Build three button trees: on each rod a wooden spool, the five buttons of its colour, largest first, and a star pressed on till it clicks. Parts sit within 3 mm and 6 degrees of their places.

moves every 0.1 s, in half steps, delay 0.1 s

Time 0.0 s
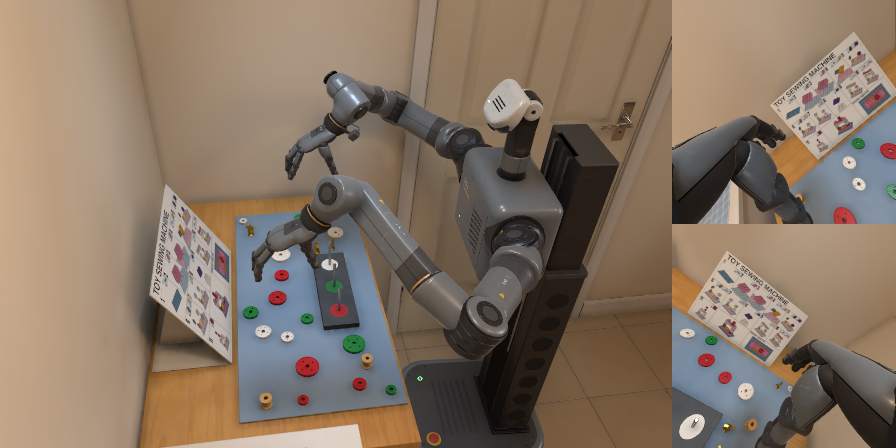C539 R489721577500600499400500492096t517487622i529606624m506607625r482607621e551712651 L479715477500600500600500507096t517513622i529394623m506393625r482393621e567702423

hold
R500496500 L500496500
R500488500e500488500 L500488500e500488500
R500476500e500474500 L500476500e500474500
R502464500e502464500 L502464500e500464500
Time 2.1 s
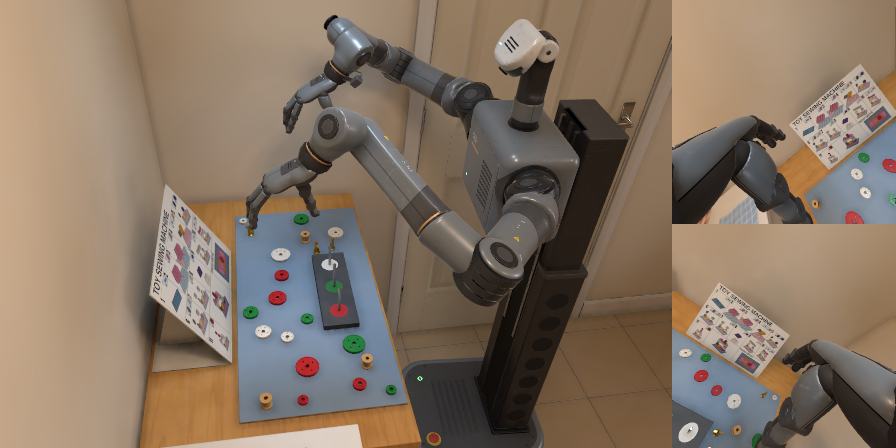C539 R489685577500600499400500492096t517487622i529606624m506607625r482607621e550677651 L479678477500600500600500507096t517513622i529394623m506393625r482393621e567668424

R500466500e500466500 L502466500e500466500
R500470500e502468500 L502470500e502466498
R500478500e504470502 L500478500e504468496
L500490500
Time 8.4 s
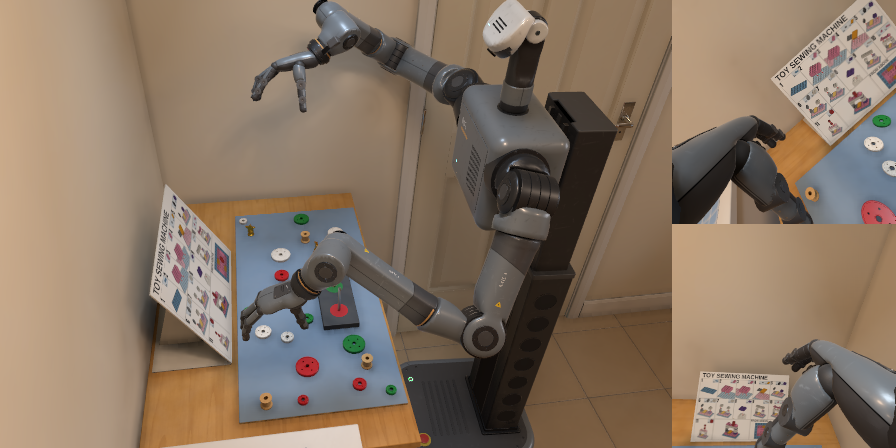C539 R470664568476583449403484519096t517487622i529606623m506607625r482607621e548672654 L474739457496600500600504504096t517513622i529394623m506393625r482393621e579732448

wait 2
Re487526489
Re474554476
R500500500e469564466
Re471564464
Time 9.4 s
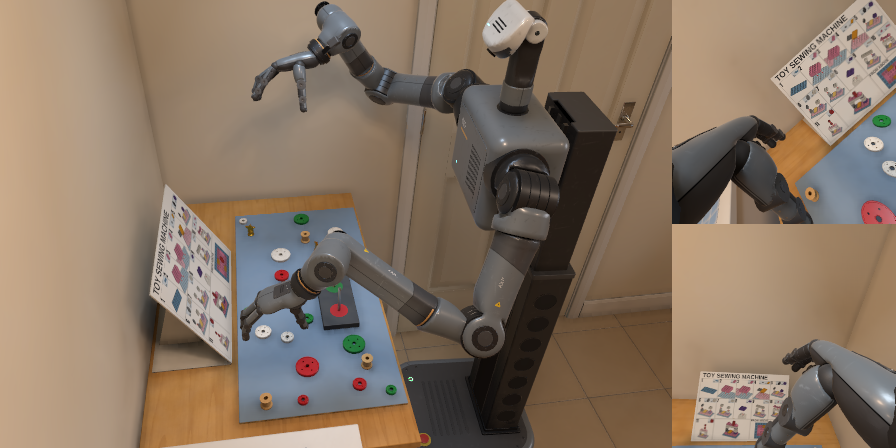C539 R470664568476583449403484519096t517487622i529606623m506607625r482607621e539692642 L473738457496600500600504504096t517513622i529394623m506393625r482393621e579732448

Re479548440
Re481542440
hold
hold
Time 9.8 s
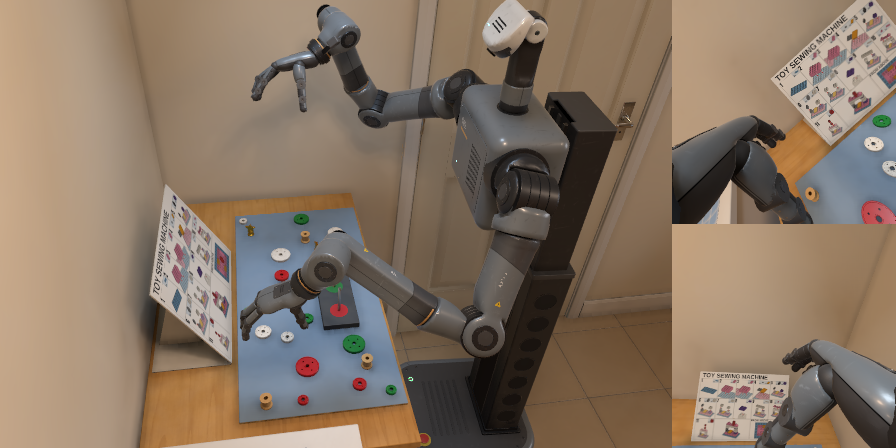C539 R470664568476583449403484519096t517487622i529606623m506607625r482607621e534703629 L473739457496600500600504504096t517513622i529394623m506393625r482393621e579732448

hold
hold
R500500498
R502502494498498500500
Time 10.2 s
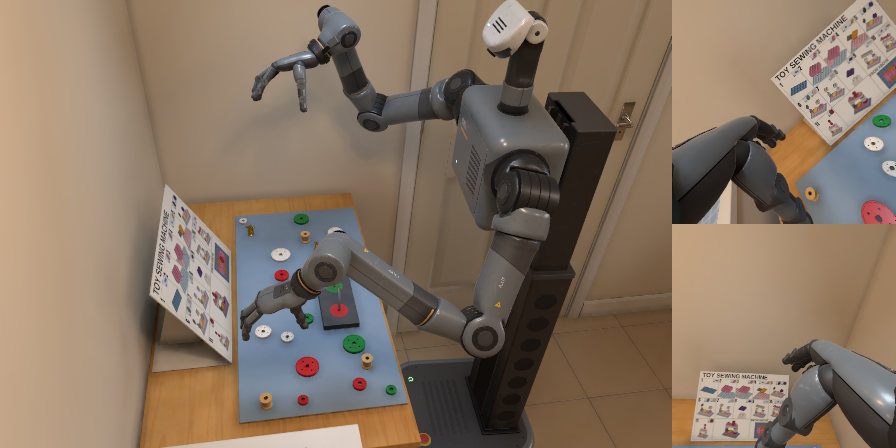C539 R470664568476583449403484519096t517487622i529606623m506607625r482607621e533704629 L474738457496600500600504504096t517513622i529394623m506393625r482393621e578732448

R505506486496494498500
R510508479492492497500e506510498
R516512473486488495500e510510503
R521514467483486493500e512512505
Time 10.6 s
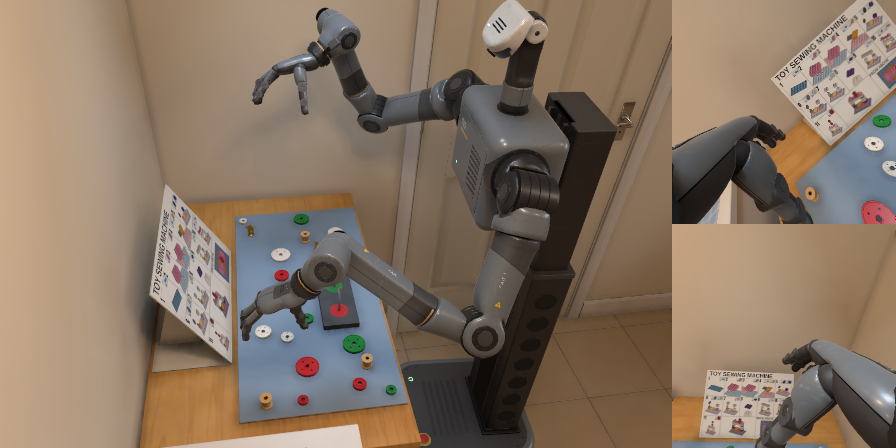C539 R472665565479581446402486516096t517487622i529606623m506607625r482607621e534705628 L473739457496600500600504504096t517513622i529394623m506393625r482393621e579732448

R525514462479484490500e514514505
R532514454473480486500e516516505
R538514451469478482500e519520508
R544510451463478479500e521522508
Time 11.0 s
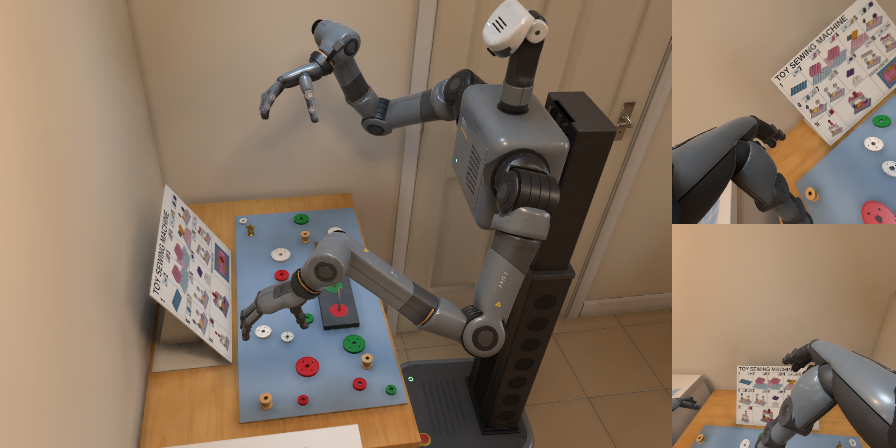C539 R478668556493573432400495505096t517487622i529606623m506607625r482607621e537708629 L473739457496600500600504504096t517513622i529394623m506393625r482393621e579732448

R550504454460478475500e523524508
R553498458454476468500e527524508
R555488464449478462500e531526508
R554480472445478456500e533528509
